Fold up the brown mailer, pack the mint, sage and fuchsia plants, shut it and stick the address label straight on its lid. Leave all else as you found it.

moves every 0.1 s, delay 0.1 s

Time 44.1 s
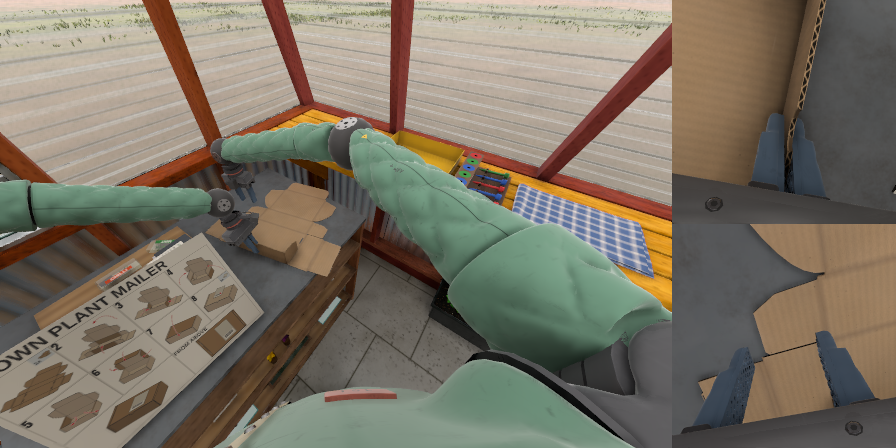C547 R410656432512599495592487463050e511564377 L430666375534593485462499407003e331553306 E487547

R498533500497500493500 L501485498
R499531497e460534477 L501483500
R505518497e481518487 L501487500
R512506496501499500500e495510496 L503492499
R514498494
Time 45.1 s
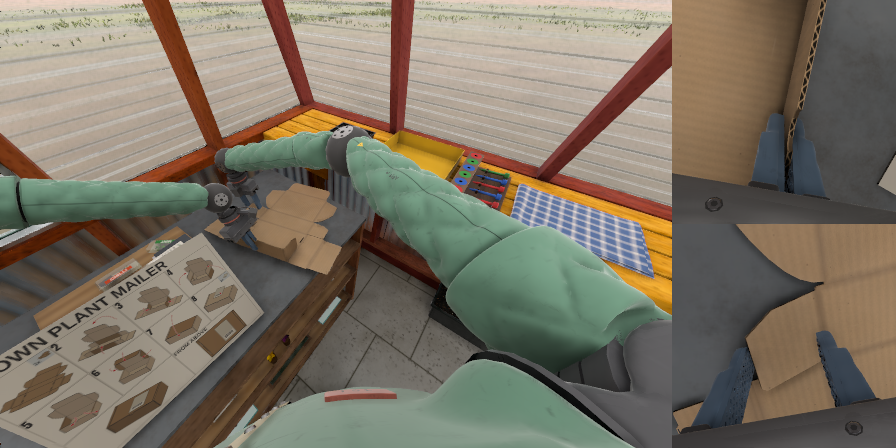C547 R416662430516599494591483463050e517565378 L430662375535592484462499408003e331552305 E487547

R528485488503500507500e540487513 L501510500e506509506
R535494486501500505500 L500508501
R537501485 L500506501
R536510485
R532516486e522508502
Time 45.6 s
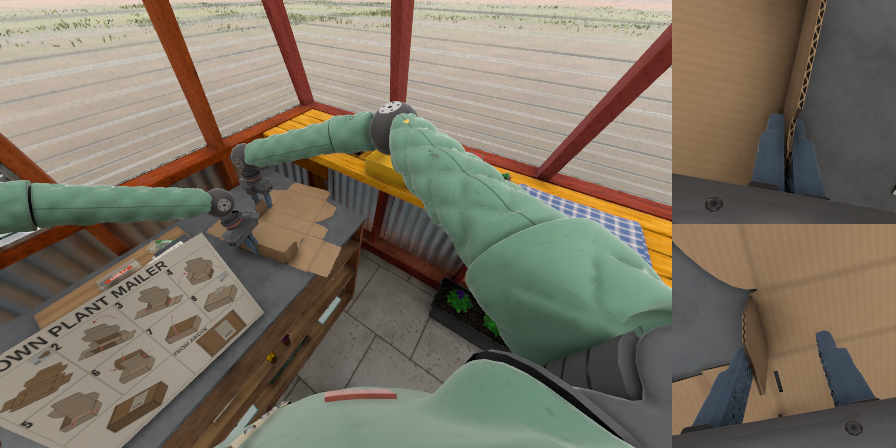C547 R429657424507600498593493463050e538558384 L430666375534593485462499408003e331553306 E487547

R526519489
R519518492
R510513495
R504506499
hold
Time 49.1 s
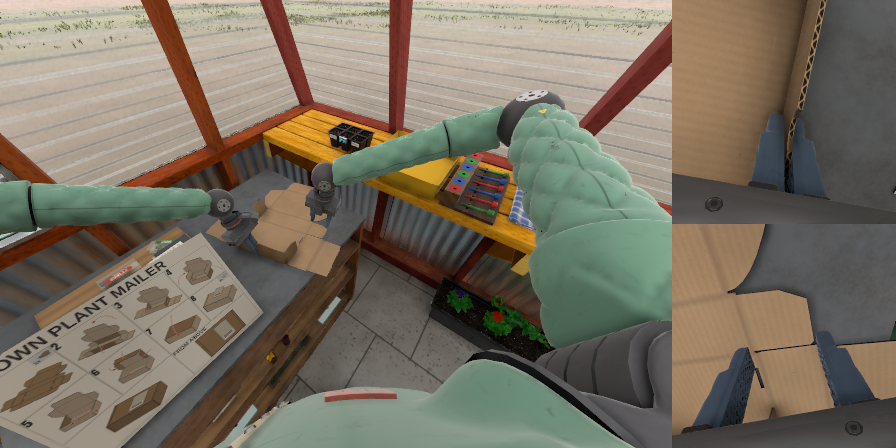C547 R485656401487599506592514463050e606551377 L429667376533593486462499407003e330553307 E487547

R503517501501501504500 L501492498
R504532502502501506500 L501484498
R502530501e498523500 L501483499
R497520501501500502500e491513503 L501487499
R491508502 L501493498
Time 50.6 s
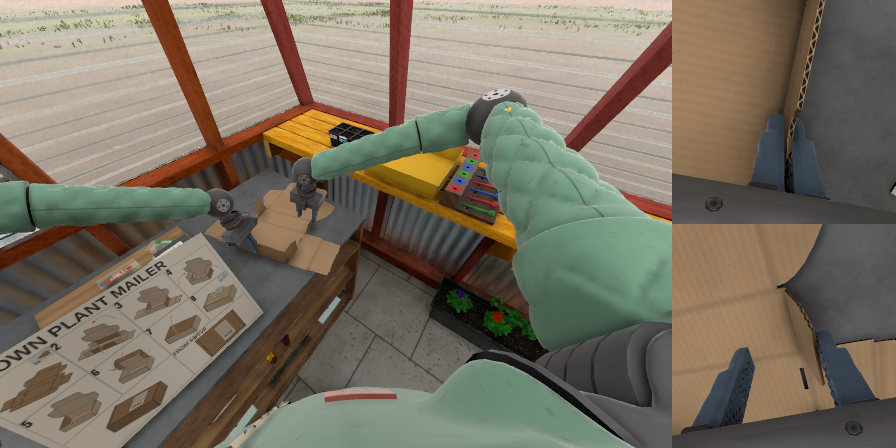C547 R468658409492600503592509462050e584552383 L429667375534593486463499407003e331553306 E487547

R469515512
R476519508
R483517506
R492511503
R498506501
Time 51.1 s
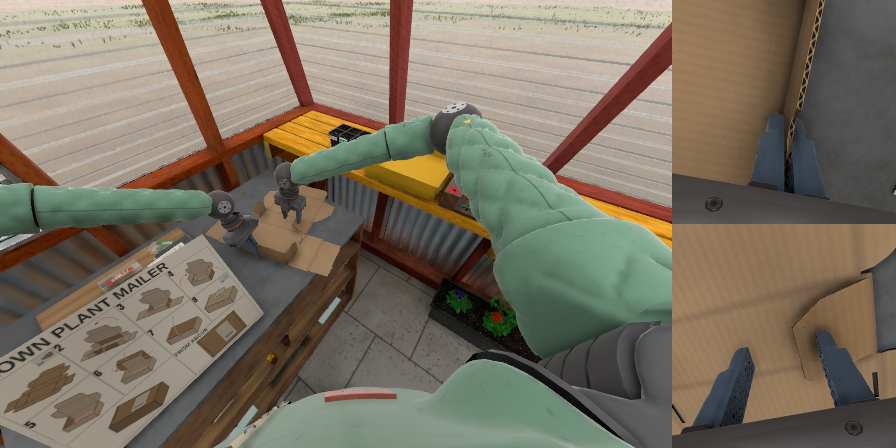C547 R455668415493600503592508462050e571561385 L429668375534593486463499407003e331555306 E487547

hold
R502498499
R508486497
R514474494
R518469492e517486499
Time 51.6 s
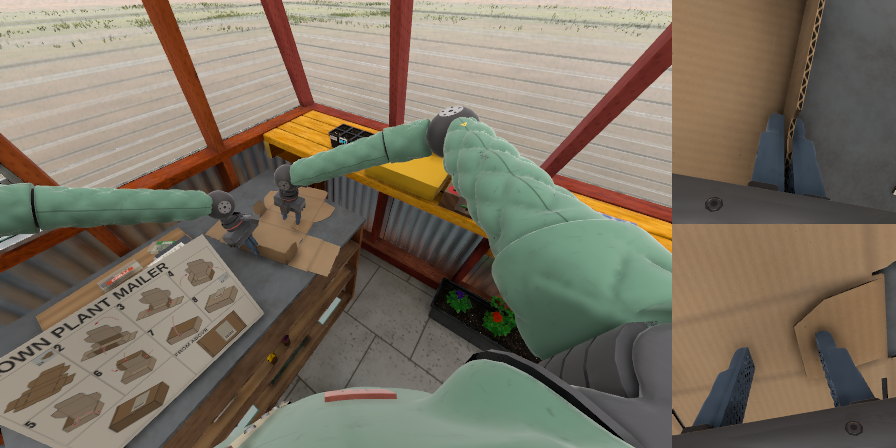C547 R455667414492600503592508462050e573560384 L429668375534593486463499407003e331555306 E487547

R519470492
R515475494
R510481496
R506491498
hold
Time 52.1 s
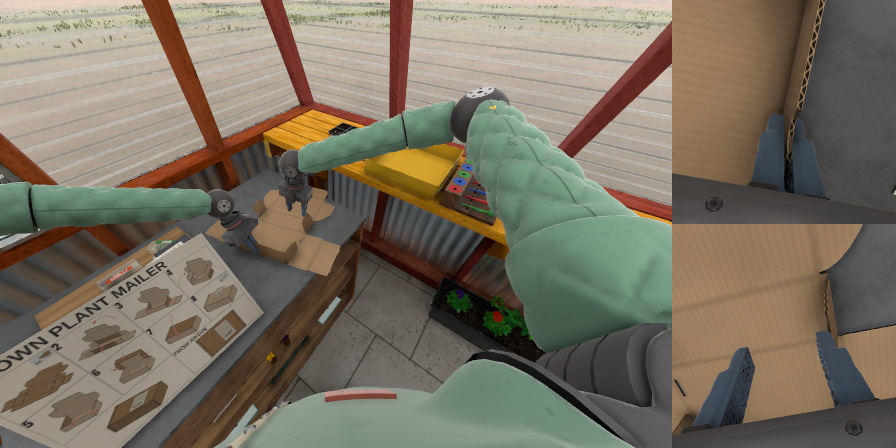C547 R463652411492600503592509462050e582551383 L429667375534593486463499407003e330554306 E487547

hold
hold
hold
hold
R506498500494499498493e494505502
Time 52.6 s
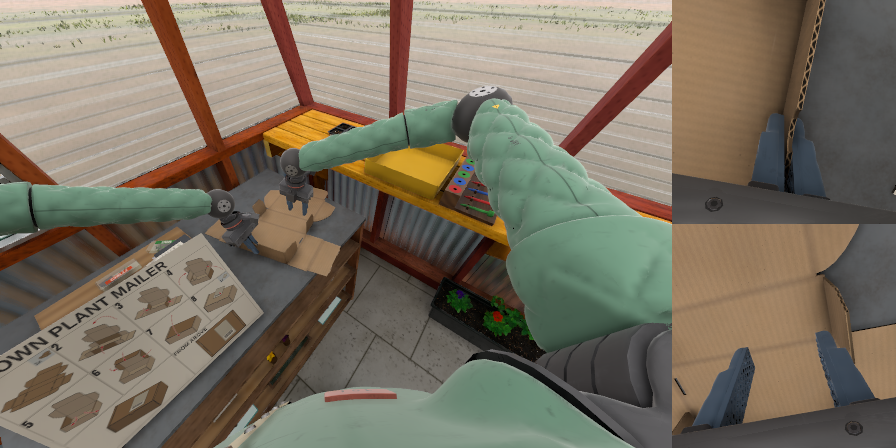C547 R463652411492600503592508462050e583551383 L429667375533593486463499407003e331554306 E487547

R514497501488499496500e496507501 Le504506505
R524497498485500499500e511512498
R531502494485500503493
R524514495491500503500
R510523498497500501493
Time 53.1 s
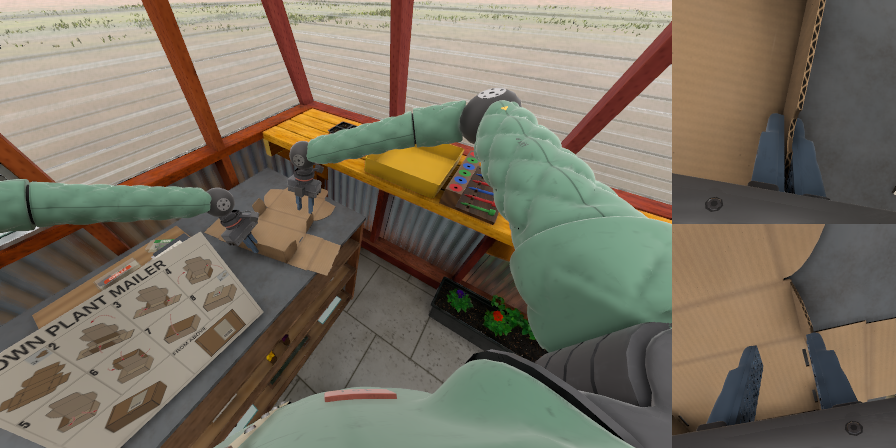C547 R473650410493598483592500462036e590552382 L429665375533593486463499407003e331552306 E487547

R501518498
R500506499500500500493
hold
R501499499501500500493
hold
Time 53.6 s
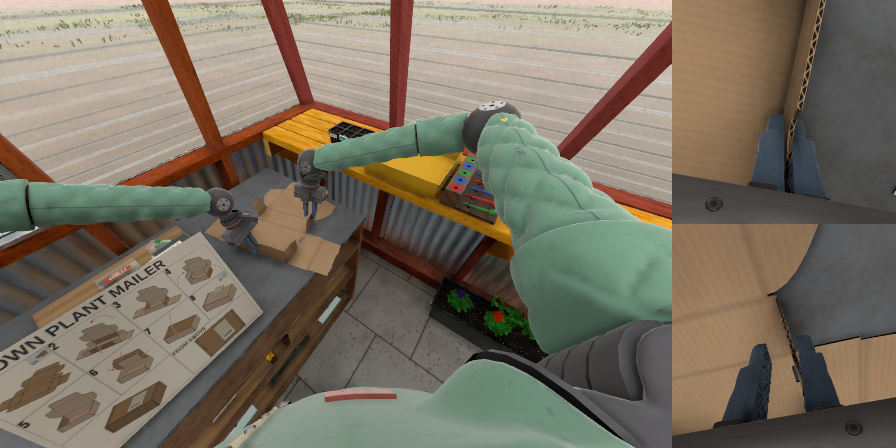C547 R475658410492598480592500462022e591558381 L429665375534593486463499407003e331553306 E487547

R501499499500500500494
hold
R501498500500500500497
hold
R501498499500500500497
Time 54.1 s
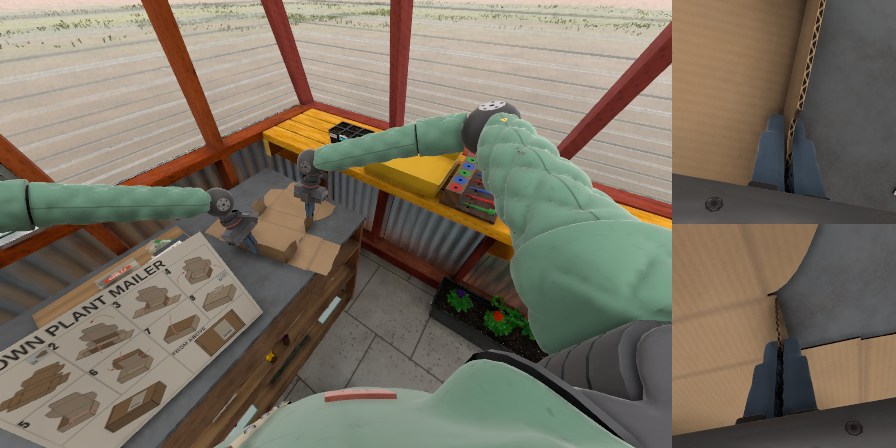C547 R474657410492598480592500462003e590557381 L429665375534593486463499407003e330553306 E487547

hold
hold
R501499500500500501504
hold
hold
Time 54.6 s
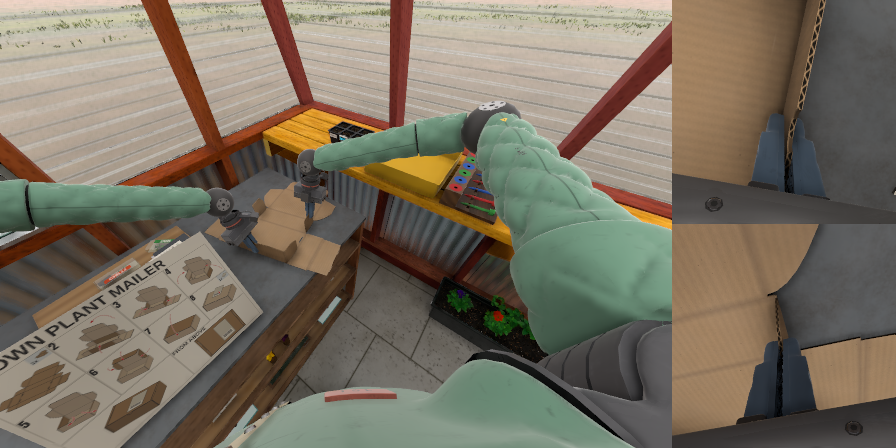C547 R474658410492598480593500462002e591558381 L429665375534593486463499407003e330553306 E487547

hold
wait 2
R498494492506500498500
R495489485511500496500
R491487478514500494500
R488490473514500495500
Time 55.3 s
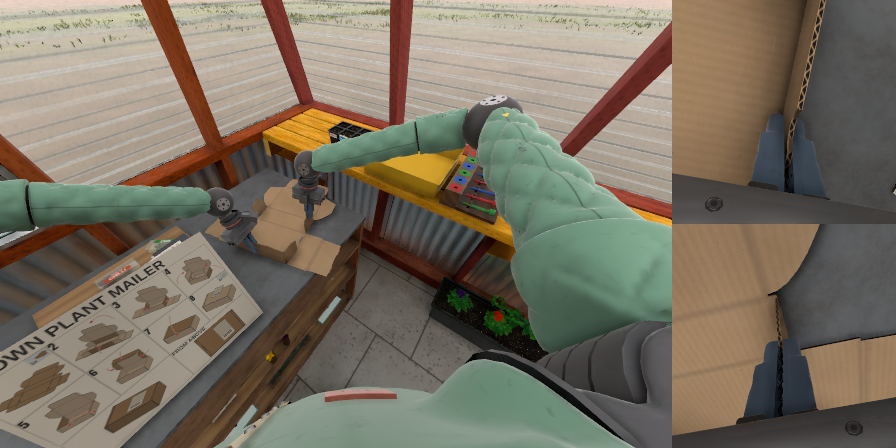C547 R474656408496599489592500462002e589553381 L429665375533593484462498408003e330553306 E487547

R486494469515499495500
R486500469516499495504e471488505
R486505469516499496500e465493505
R488511471515498496500e462500504
R490516476513498496500
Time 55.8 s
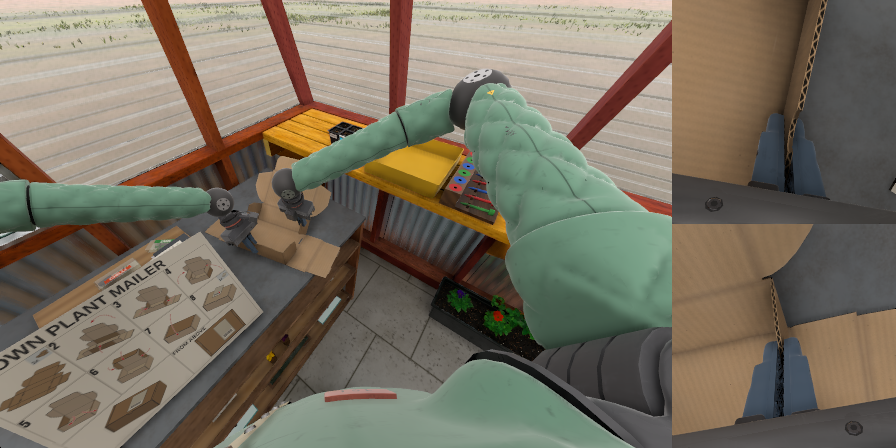C547 R469654395510597521592499460003e576543384 L428666375533593484461498408003e330553307 E487547

R492518482511498496500
R494518488509499497500
R497517491507499498500
R499512496503498500500
R501508499500498501500
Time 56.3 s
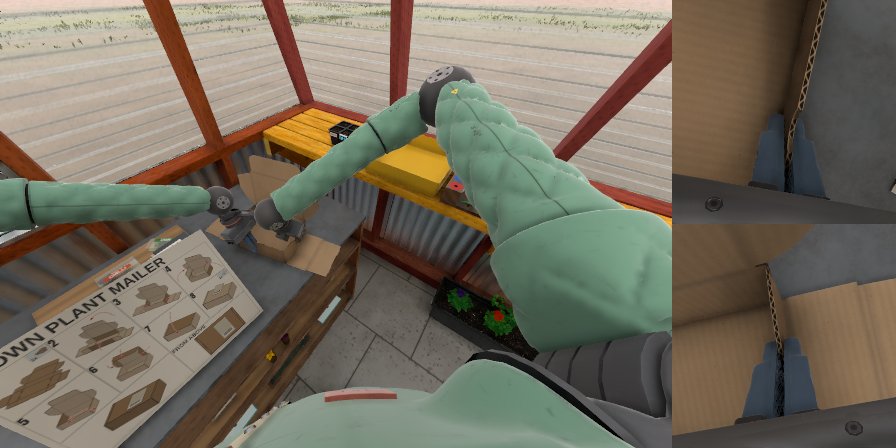C546 R465658387519589542592499461003e560542387 L429664376534593484461498408003e331553308 E487547

hold
hold
L501499499500500500500
hold
hold
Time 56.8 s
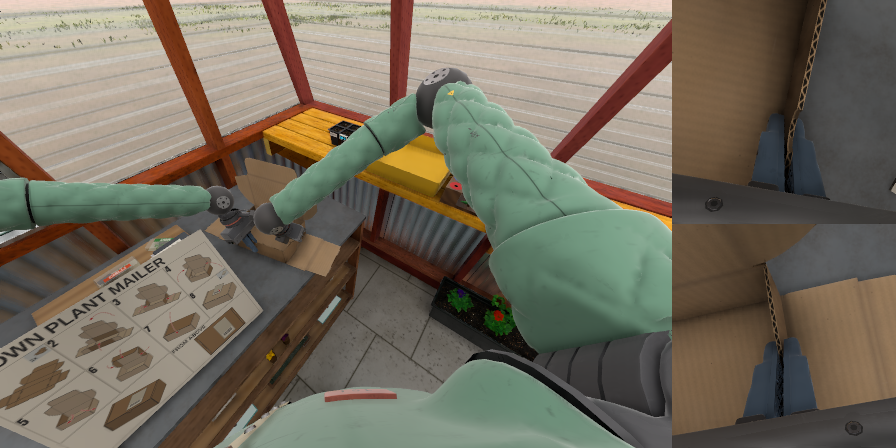C546 R465659386518588543592500461003e559543386 L429664376533593484461498408003e331552307 E487547

L501499500
L501498499500500500500
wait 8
R501504502499499501490 L501499499500500500522
hold
hold
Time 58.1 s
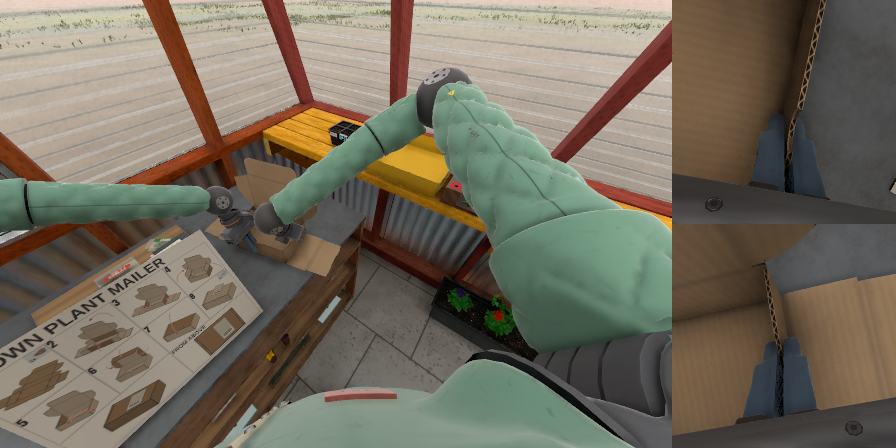C547 R465659386518589543592500461002e559543386 L429664375534593484461498408004e331553307 E487547

hold
hold
hold
R501505502501499500500 L498490500501499500500
R500506501503499500500 L491471501
R500507500504498499500 L485459503501497500525e489485484
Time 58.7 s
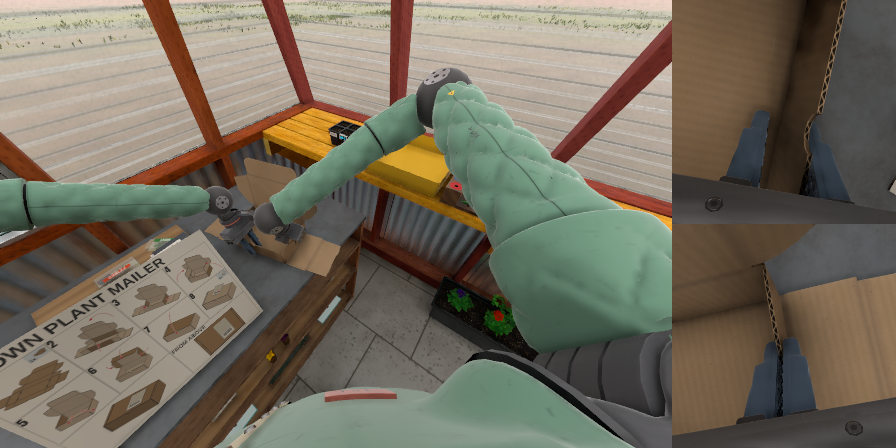C547 R465659386519588543592500461002e559543386 L428663375534593484462498408025e330552306 E487547

R500506500503498499500 L485464505502489500500e489484483
R501505500 L486474508502480501500e490487484
L486485512502471502500e493490488
L488492514503466502500e494491489
L487494514503464502500e496491492
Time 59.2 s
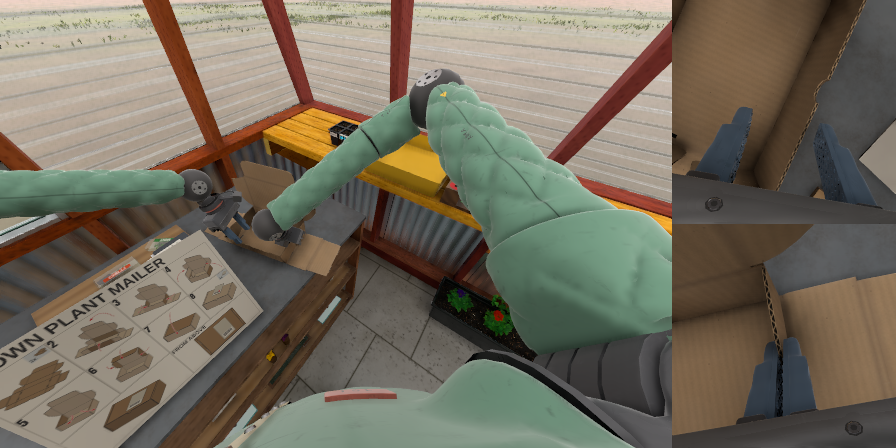C547 R465660386520585548592500461002e556543386 L420648379535594497489501401050e324543296 E487547

L487494514503464500495e496493492
L488495514504464498500e497497494
L489499512505465495500e494504490
L490499512506466491500e493509488
L490501511506467490500
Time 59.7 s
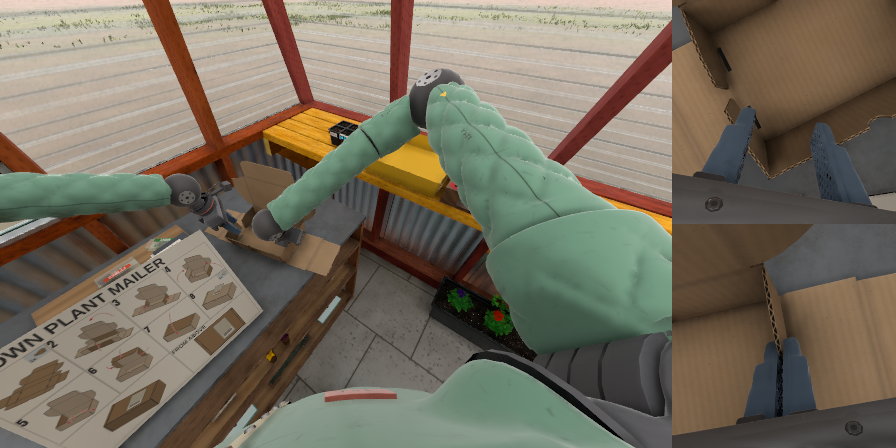C547 R465660386520585548592500461002e556543386 L413645387530592527554507416045e320539289 E487547

L489501511507466489500
L492507512506470490491
L497520515504479493500
L503531519503488496500e510529520
L508541521e516528530
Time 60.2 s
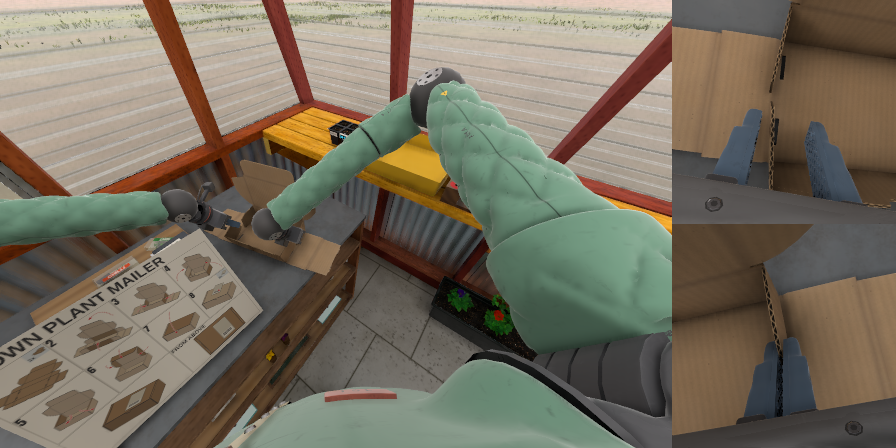C546 R465659386520585548592500462002e556543386 L409651396524583551591500458036e318553286 E487547

L509537520501499500494
L509523516
L507509512500500500492
L505504509
L504503506500500500478
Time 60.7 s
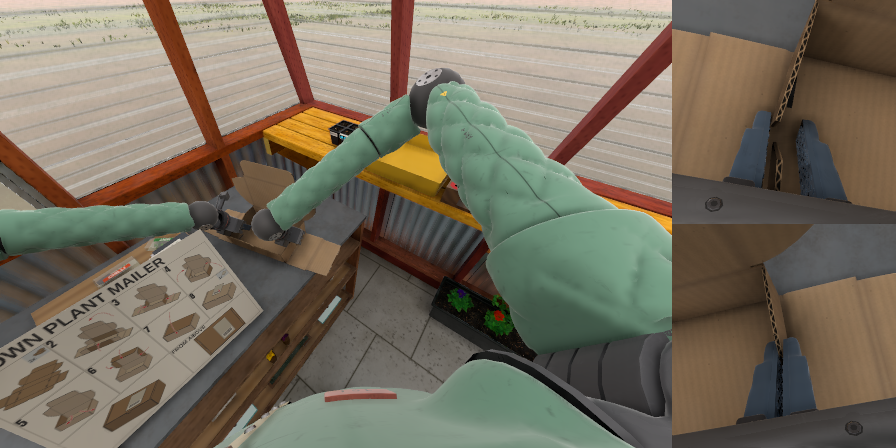C547 R465660386520585548592500461002e556543386 L412665405523582552592499461022e323560295 E487547

hold
L500502500
hold
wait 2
R501499500500500500500
hold
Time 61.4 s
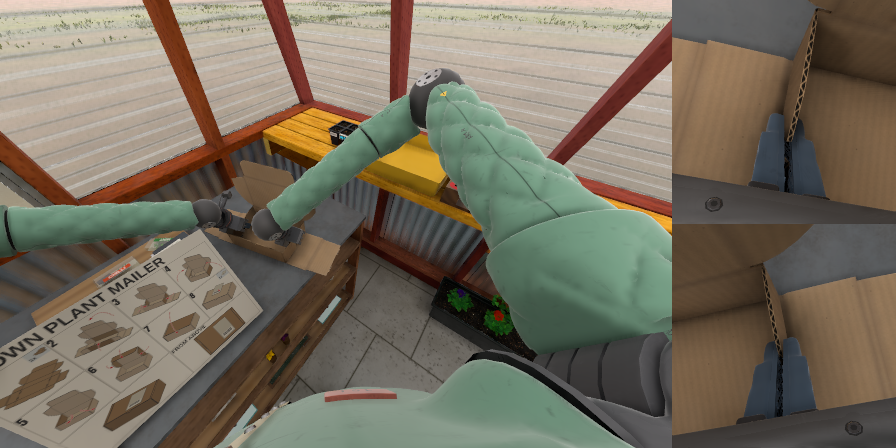C546 R465660386520585548592500461002e555543386 L413665406522582552592500461003e324560297 E487547

hold
hold
hold
R501499499500500500522
hold
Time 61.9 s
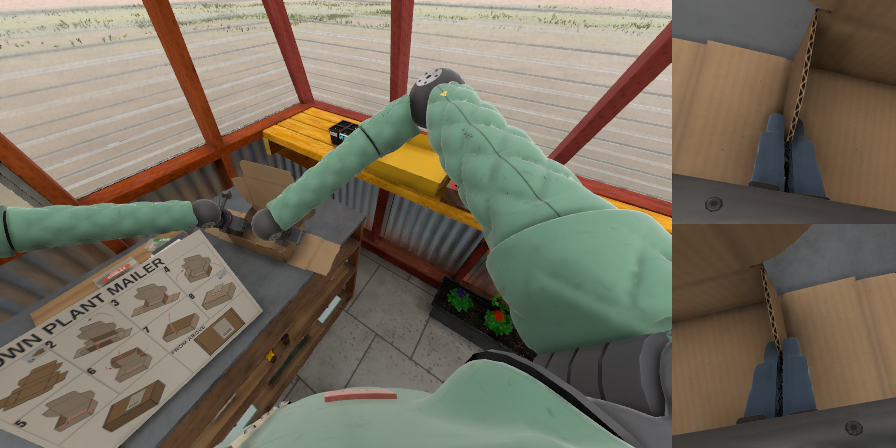C547 R465659386521585548592500461002e556543386 L413665406522582553592500461003e324560296 E487547

hold
R501499499
hold
hold
hold
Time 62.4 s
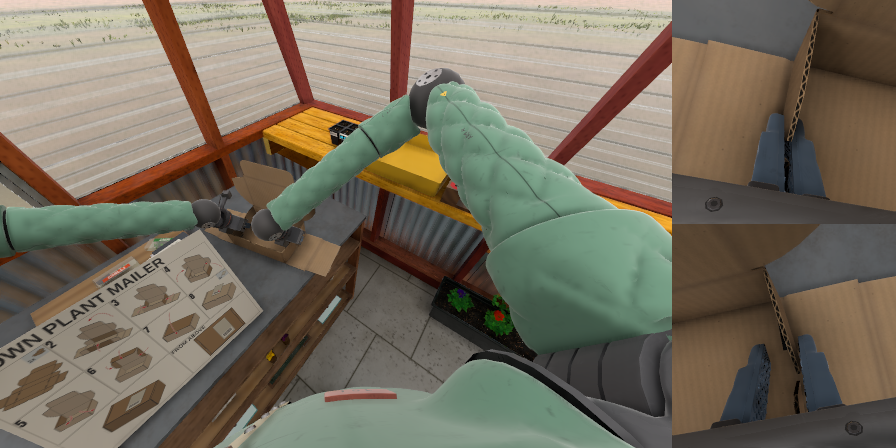C547 R465659386521585548592500461024e556543386 L413665406523582552592500460003e324560296 E487547

hold
R501499499499499501500
hold
R502499500
hold
hold
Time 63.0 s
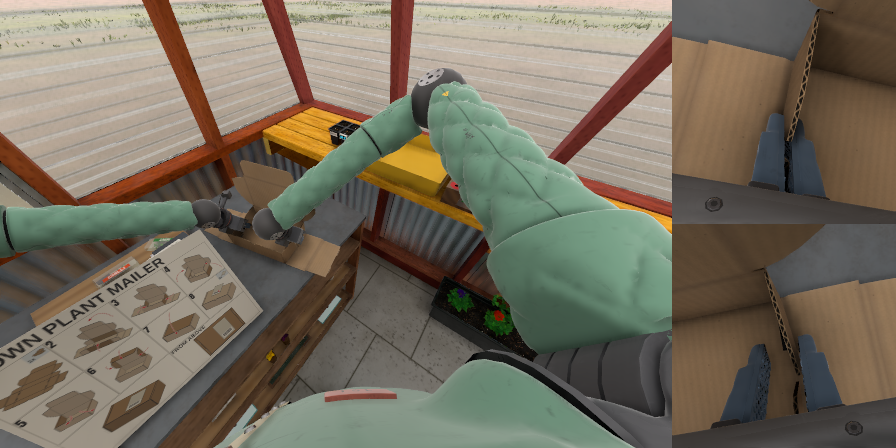C547 R465660386519586548592500462024e557543386 L413665406523582552592500460003e324560296 E487547

R496490490498500501500
R491481481497500501500
R489475478497500501500e492492499
R492474477496501502491e496488499
R511475479491501504500e524492499
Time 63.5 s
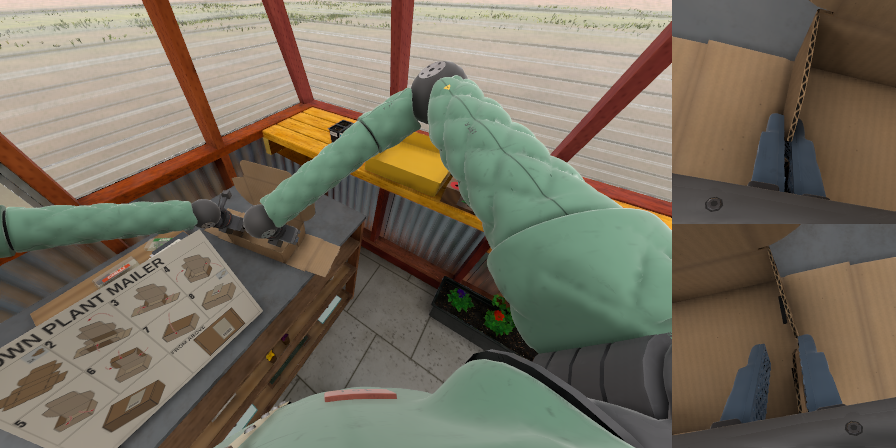C547 R461650377518588543592500461024e555538385 L413665406523582552592500460003e324560296 E487547

R533482480486500505500e556499499
R546491482484500507500e569504496
R549500483485500507500e567509492
R549508484485500506500e567515489
R546515485485500505500e563519487
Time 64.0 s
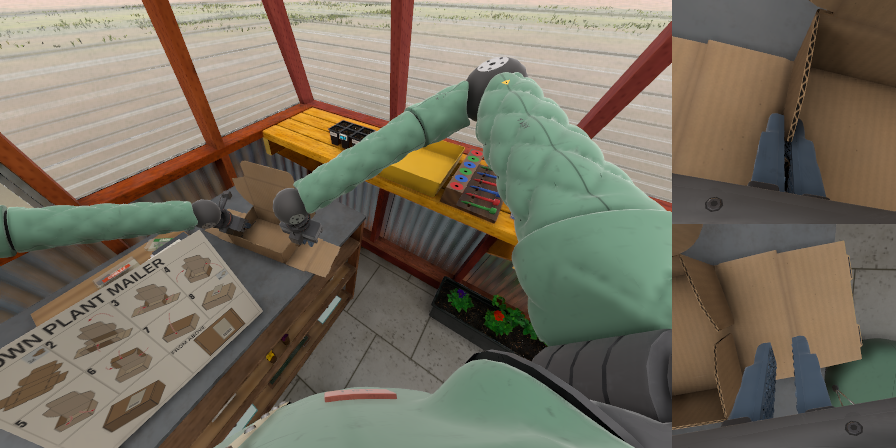C547 R480647368508597521592501462015e582537383 L413665406523582552592500460003e323560296 E487547

R543523488486500505500e558524485
R539529490487500505500e550527484
R524519494491500503500e528518490
Re510507497
R500498499
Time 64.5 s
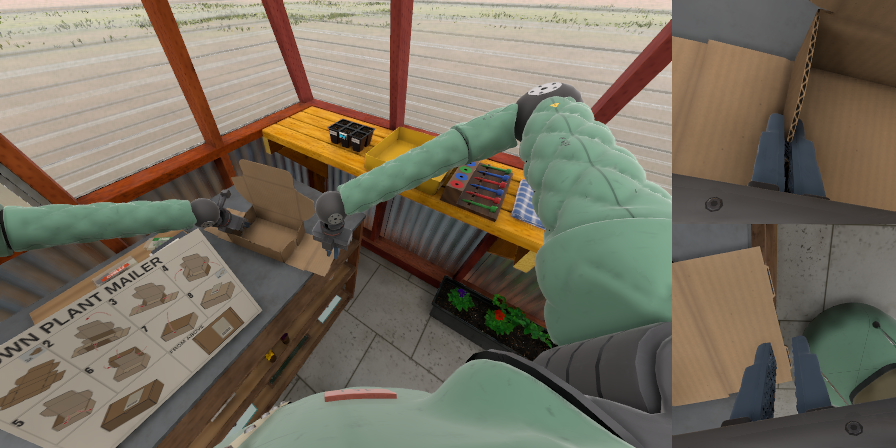C547 R497657363500600500592500462015e609548375 L412665406523582552592500460002e322560295 E487547

hold
hold
hold
R513513498501501501500 L501499499500500499500
R522526496501502501500e515516494 L501497499499500498500
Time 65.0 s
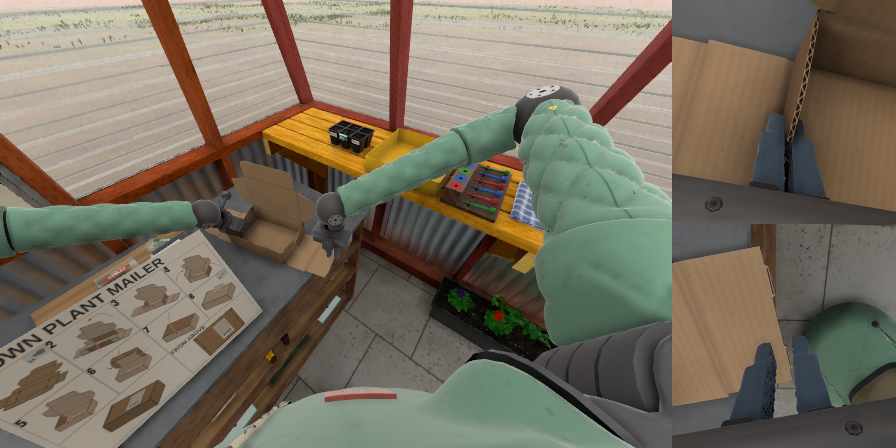C547 R497658363500600500592500461015e610548375 L412666406523582552592499460003e323560296 E487547

R515528497e505516498 L501496500
R501521500500501500500e493515503 L501496499500500499500
R493511502e487511505
R490501503501500500500e485502506
R490487501504500499500
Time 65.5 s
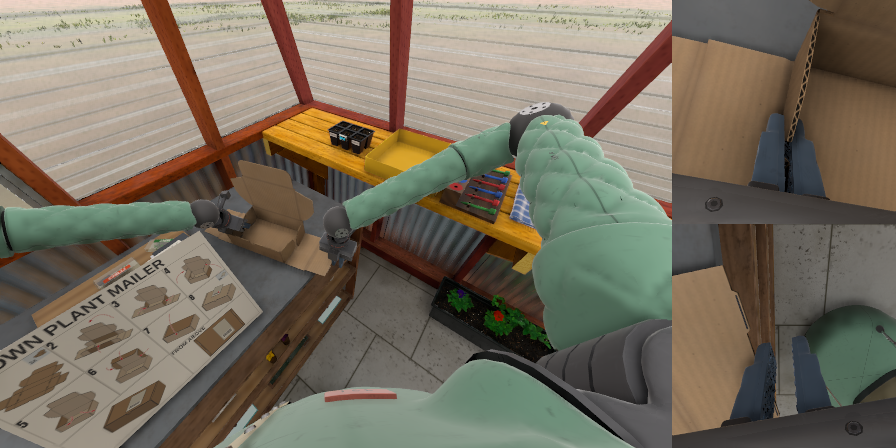C547 R500670363500600500591500459014e612556374 L412666406524582552592498461002e323560295 E487547

R491474500507500497500
R487467501510500496500 L504499498500499500500
R482468503511500496516e470479511 L504501498
R476467506513500495500e460476513 L503502498500499500500
R472467508514500494540e453476513 L503502499
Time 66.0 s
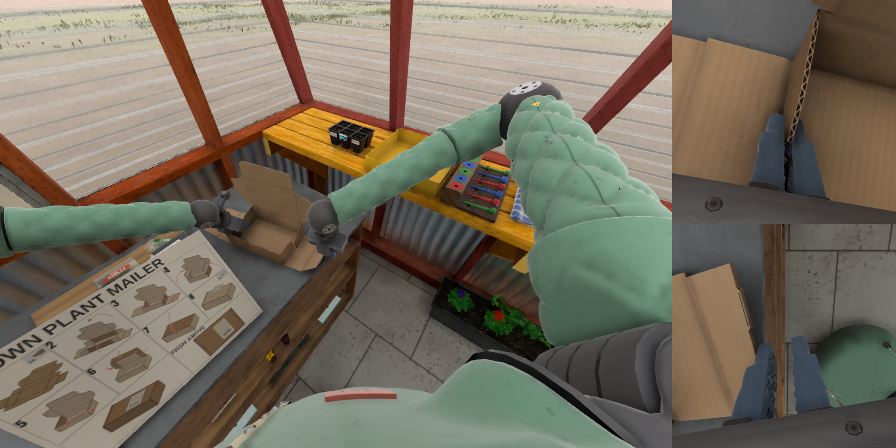C547 R494656365507599515591500459020e602547378 L412666406524582552591499460003e323560295 E487547

R474471507514499494526
R478476508514499496525
R479483509513500502500
R478490509513501509511
R477497510511501514500e496511502 L503502499500499501500
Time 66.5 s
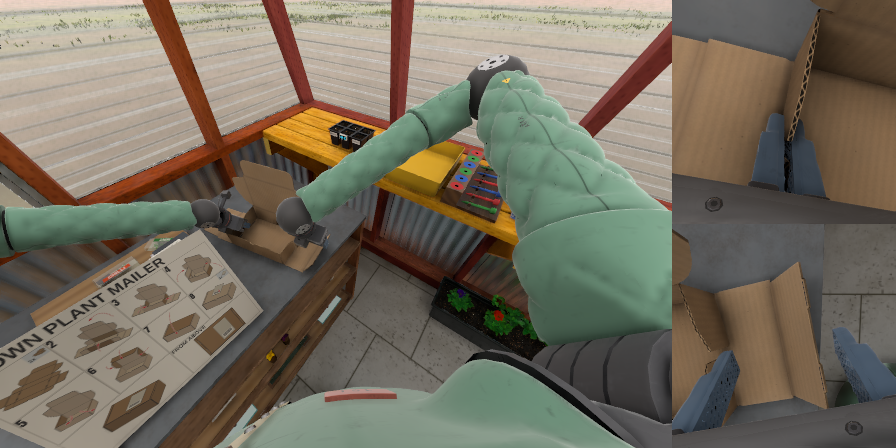C547 R480644370509591541591510460085e582538383 L413665406523582552592499460003e324560296 E487547

R475502511509500516500e501516502
R470509514508500516500e499532502
R466514516508500514492e499549502 Le504505506
R468518518507500508500
R473520519505501501478
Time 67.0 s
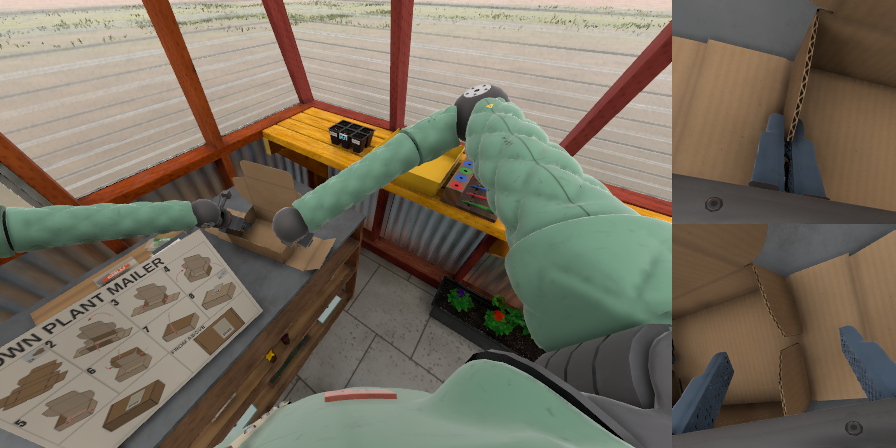C547 R463650379488583554585537462082e579554384 L412665406523582553592500460003e323561295 E487547

R484520516502501493500
R496521513499501487487
R505517509498501485500e470498502
R508513506498501484484e472496502
R509508503498501486500e478499501
